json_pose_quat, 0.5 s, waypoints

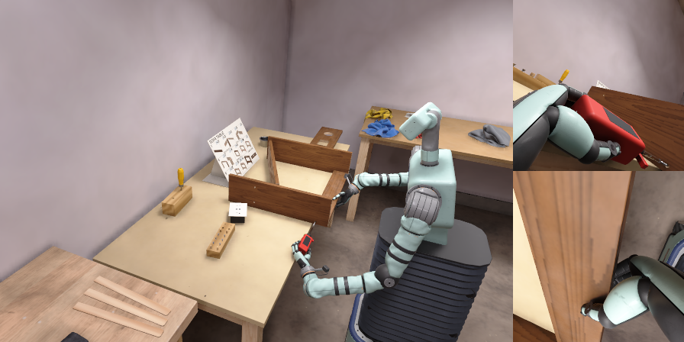R 449 -226 734, 64 77 -1, -1 0 -100, 12, tips 14 27 104, 18 51 105, 6 52 105. L 491 216 745, 9 -100 3, -90 -9 -42, 37, tips 12 -15 104, 17 -64 105, 3 -64 105. Base. Camera 242 1466 1787, 32 -82 -47, -92 -38 4
{"right": {"position": [0.449, -0.226, 0.734], "rotation": [0.662, -0.667, 0.245, -0.238], "gripper": 0.012, "thumb": [0.014, 0.027, 0.104], "index": [0.018, 0.051, 0.105], "middle": [0.006, 0.052, 0.105]}, "left": {"position": [0.491, 0.216, 0.745], "rotation": [0.360, 0.401, -0.569, 0.621], "gripper": 0.037, "thumb": [0.012, -0.015, 0.104], "index": [0.017, -0.064, 0.105], "middle": [0.003, -0.064, 0.105]}, "base": [0.000, 0.000, 0.000]}

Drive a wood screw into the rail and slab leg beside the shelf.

{"right": {"gripper": 0.000, "thumb": [0.020, 0.067, 0.078], "index": [0.016, 0.024, 0.090], "middle": [0.004, 0.034, 0.096]}, "left": {"position": [0.491, 0.208, 0.745], "rotation": [0.360, 0.400, -0.568, 0.622], "gripper": 0.022, "thumb": [0.016, -0.044, 0.095], "index": [0.017, -0.054, 0.104], "middle": [0.004, -0.051, 0.101]}}
